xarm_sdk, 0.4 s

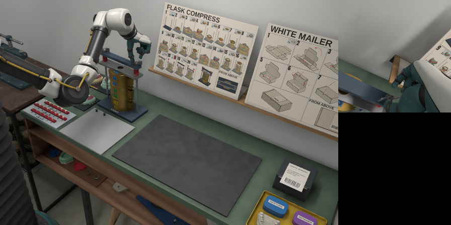R 530 -474 298, 2 5 -100, 91 -41 0, 16, tips 15 25 125, 15 68 126, 6 43 75, -10 40 66, -21 39 60. Base. Camera -613 -956 934, 77 22 -59, 31 -95 5
arm.set_servo_cartesian([529.5, -474.2, 297.6, -179.9, -3.2, 65.9])
arm.set_gripper_position(143)
arm.move_thumb(15.3, 24.8, 124.8)
arm.move_index(15.5, 68.5, 125.5)
arm.move_middle(6.2, 43.4, 74.5)
arm.move_ring(-9.8, 40.1, 66.4)
arm.move_little(-21.0, 38.7, 60.0)
base.move(0.0, 0.0, 0.0)

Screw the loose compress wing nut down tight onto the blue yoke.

arm.set_servo_cartesian([529.8, -471.8, 284.2, -179.9, -3.2, 61.3])
arm.set_gripper_position(145)
arm.move_thumb(15.1, 24.9, 124.8)
arm.move_index(15.3, 68.4, 125.6)
arm.move_middle(6.1, 44.1, 74.1)
arm.move_ring(-9.2, 40.2, 65.9)
arm.move_little(-21.2, 39.2, 59.7)
base.move(0.1, 0.0, 0.0)
